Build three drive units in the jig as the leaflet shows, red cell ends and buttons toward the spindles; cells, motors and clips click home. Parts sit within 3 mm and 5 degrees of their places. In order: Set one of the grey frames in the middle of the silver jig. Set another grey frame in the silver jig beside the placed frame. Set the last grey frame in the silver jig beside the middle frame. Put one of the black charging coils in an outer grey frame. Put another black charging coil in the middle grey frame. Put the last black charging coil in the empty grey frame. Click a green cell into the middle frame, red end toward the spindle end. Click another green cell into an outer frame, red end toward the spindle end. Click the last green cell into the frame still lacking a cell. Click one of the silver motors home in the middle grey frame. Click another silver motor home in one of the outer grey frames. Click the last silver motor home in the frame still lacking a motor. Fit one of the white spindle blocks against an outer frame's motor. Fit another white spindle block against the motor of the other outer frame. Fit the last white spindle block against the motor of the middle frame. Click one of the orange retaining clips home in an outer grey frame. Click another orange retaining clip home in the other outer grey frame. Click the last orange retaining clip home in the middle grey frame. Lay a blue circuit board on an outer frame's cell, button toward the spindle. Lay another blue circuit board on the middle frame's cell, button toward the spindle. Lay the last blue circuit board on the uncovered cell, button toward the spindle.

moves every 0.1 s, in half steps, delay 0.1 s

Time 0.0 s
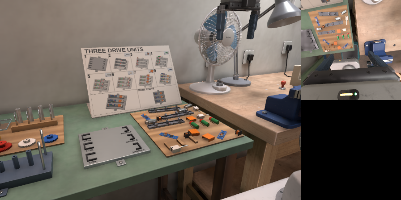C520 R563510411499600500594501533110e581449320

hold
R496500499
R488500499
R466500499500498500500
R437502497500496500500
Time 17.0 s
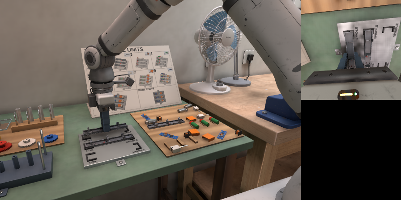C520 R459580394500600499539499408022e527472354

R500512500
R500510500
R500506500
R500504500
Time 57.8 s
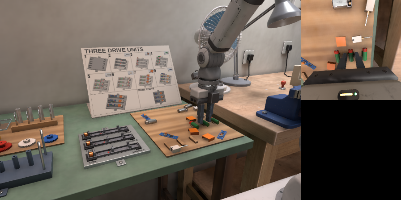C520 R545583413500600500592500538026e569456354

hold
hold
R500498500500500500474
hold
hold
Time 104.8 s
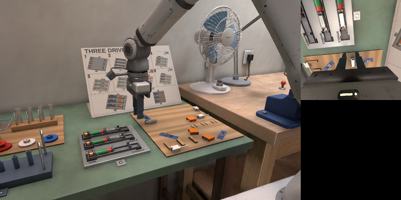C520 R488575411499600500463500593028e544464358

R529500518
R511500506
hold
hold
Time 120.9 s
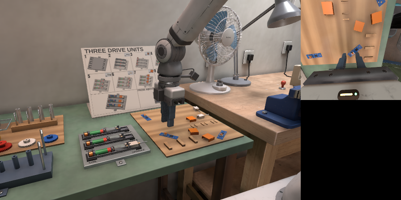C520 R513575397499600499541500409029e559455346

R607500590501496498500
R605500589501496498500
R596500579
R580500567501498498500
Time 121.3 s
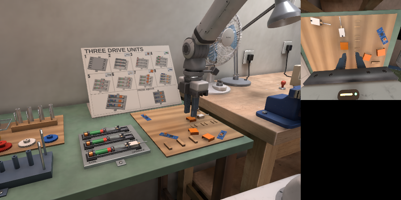C520 R535575416498600499544500410029e566456353

R553500543
R527500524501498498500
hold
R503500502
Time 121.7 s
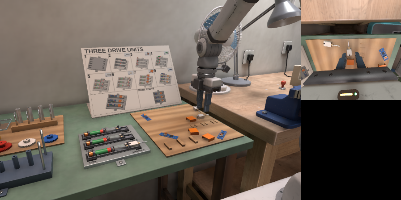C520 R547575426499600500545500411029e570457358

R500500500
hold
hold
hold
R499508502
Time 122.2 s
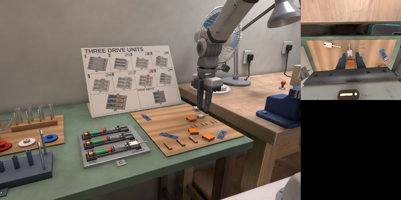C520 R547575426499600500545500411029e570457358

R495518504
R495524504
R496526502
R498522499
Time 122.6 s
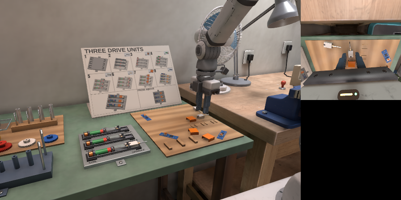C520 R546579427499600500545500411029e569458361

R499518502
R500512500
R500506500
hold
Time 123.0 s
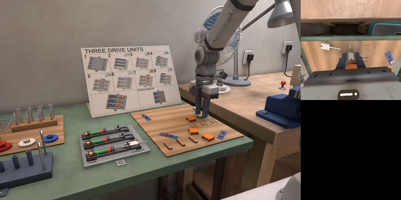C520 R546583427499600500545500411029e568460363

R500500500501500498471
hold
hold
hold
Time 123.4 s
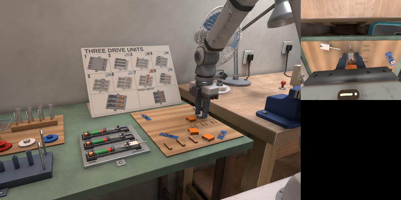C520 R546583427500600500545500411024e567460363

hold
hold
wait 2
R500494500
R500486500
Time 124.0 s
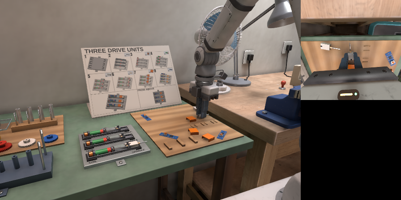C520 R546583427500600500545500411017e568460363

R498470499
R492458497
R475462490498502499500
R451474482497502498500
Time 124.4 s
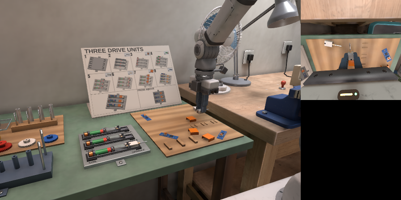C520 R545576426500600501545501411017e568458360

R419488470496502495500
R397496463498502496500
R383500458498504496500
R381500458496504495500
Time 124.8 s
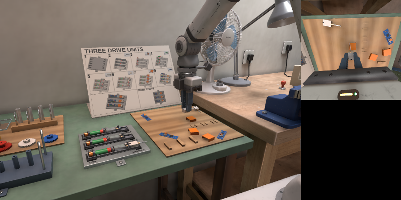C520 R524574419504600498543497410017e560458357

R379500457496504495500
R379500457495504496500
R380500455495504496500
R380502455496502495500
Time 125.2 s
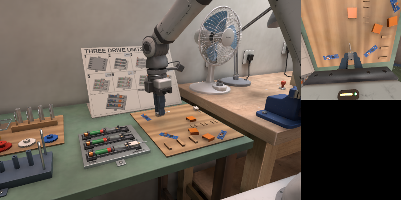C520 R501574410508600496541493409017e550461357

R383502458498502496500
R394500464498504496500
R421504472
R446508481498502499500
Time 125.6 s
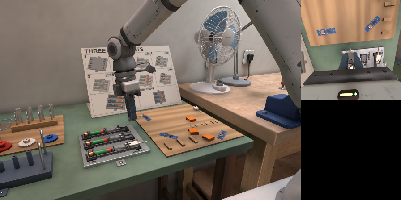C520 R478574402512599494538490408017e536467357

R473508489
R490508497
hold
hold
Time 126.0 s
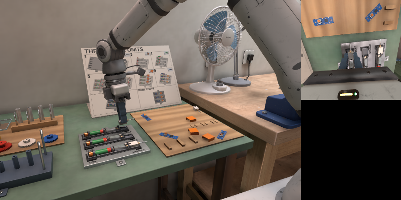C520 R473576400512599493538489408017e531471357

hold
R498504499
R498508499
R498510499
R500508500
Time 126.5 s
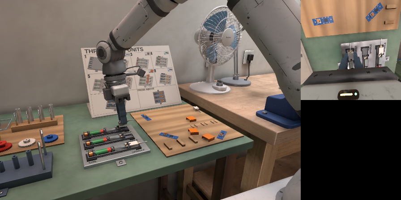C520 R473577400512599493538489408017e531471357

hold
R499502502
R499506502508500503500
R500510500514500505500
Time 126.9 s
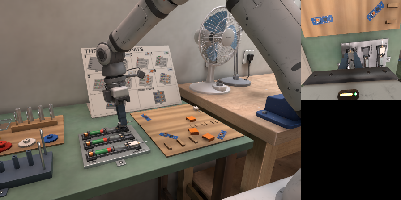C520 R472578400512599494538490408017e530471357

R502510497514498505500
R500510497509498505500
hold
R498504499502500501500
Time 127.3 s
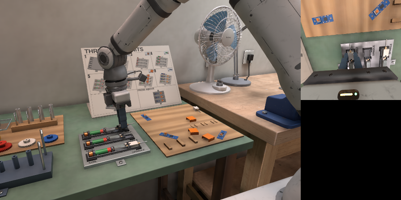C520 R473580400509600502539498408017e531470355

R500504500498500509500
R500508500495500516500
R503504500495500514500
hold
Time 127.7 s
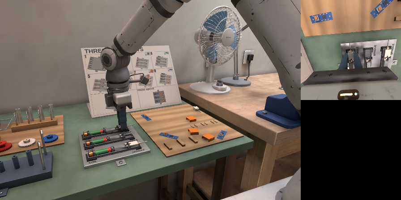C520 R473581400501600500539500408017e534468356

hold
hold
R500500500500500500512
hold
hold
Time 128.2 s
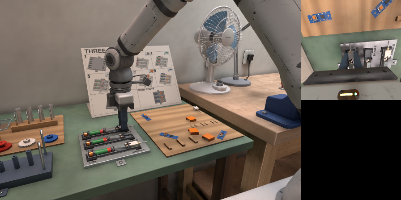C520 R473581400500600500539500408017e534468356

hold
R500500500
hold
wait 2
R500494500
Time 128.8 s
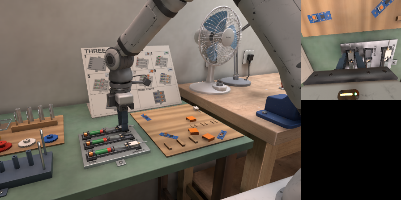C520 R473582400500600500539500408029e534468356

R500486500
R504474501
R509468505500496500500
R529476518500484500500
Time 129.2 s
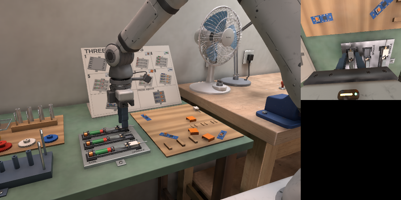C520 R474577400500600500540500408029e536467355

R551488532500472500500
R578496550500460500500
R597498560498450499500
R608498566498444499500
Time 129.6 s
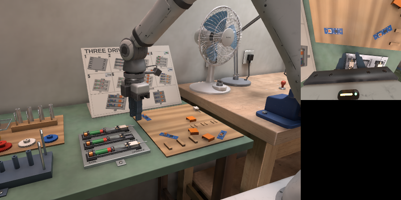C520 R486575408500600500559500420029e541465356

R609500569500444500500
R609500569500442500500
R609500569501442498500
R610500567501442498500
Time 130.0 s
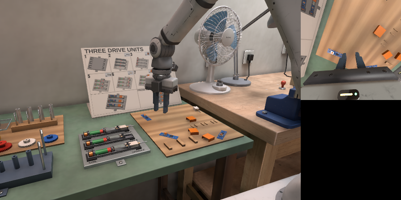C520 R509575423499600499587500451029e552462361

R610500567501442498500
R610500570500442500500
R607500568500444500500
R594500558501452498500
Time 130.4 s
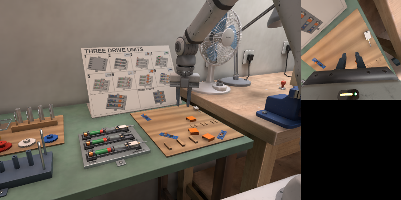C520 R532575437499600499600501491029e561463367

R576498546501460498500
R548500530500474497500
R525500517501486498500
R508500506
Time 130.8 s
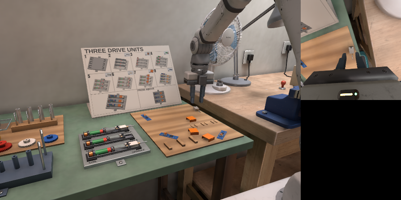C520 R546575446499600499599501516029e567464372

hold
hold
hold
R498508499
R497518500
